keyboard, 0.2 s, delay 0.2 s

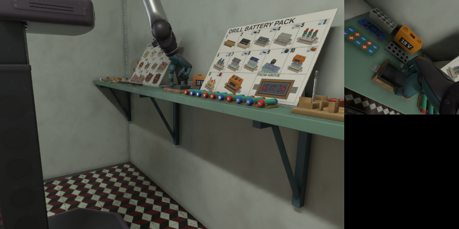R 28 74 1057, -9 99 -5, 85 11 52, 32, tips 15 13 124, 15 76 125, 6 45 62, -10 43 56, -22 42 51. Base. Camera 907, 0 19 98, 100 0 0

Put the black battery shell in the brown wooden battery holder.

> thumb -1 -12 1 index -1 10 1
